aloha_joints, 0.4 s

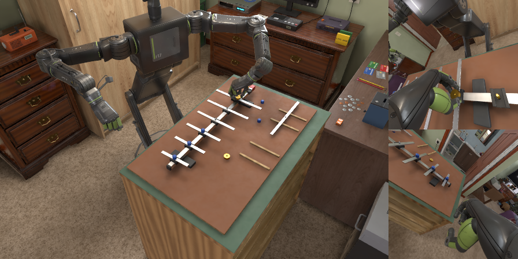R joints 88 107 -85 124 90 -55 3, 351 -419 1013, 0 0 -100, 97 26 0, 15, tips 18 26 107, 17 68 107, 6 43 74, -10 40 66, -21 39 60. L joints 90 48 -100 86 127 -84 -100, 430 214 943, 2 0 -100, 67 74 1, 16, tips 20 -32 124, 26 -62 126, 5 -63 125, -10 -42 56, -22 -41 51. Torso joints 436. Base. Camera 1346 -651 1926, -60 39 -70, 56 83 -3
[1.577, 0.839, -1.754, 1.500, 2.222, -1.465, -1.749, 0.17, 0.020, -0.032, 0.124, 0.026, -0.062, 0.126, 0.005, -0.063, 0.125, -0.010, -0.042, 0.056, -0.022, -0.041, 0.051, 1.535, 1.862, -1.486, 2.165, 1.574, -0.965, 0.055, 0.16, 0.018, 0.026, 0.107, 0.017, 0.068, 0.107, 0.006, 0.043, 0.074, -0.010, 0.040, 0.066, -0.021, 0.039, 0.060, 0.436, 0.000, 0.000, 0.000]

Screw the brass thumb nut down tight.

[1.600, 0.622, -1.786, 1.392, 2.089, -1.812, -2.299, 0.00, 0.014, -0.066, 0.108, 0.021, -0.041, 0.118, 0.005, -0.046, 0.117, -0.011, -0.043, 0.056, -0.022, -0.041, 0.051, 1.537, 1.861, -1.482, 2.165, 1.578, -0.971, 0.055, 0.16, 0.017, 0.025, 0.107, 0.017, 0.068, 0.107, 0.006, 0.043, 0.074, -0.010, 0.040, 0.065, -0.021, 0.039, 0.060, 0.434, 0.000, 0.000, 0.000]
